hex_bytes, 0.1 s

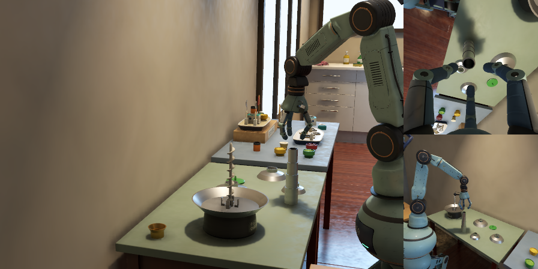R 334 388 1783, -3 100 4, -91 -4 41, 55, tips 0 -35 146, 31 18 146, -31 18 147. Base. Camera 650, 0 21 98, 100 0 0

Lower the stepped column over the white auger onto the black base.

7F07E280882381D8159D7800800800800800800800800800800800800
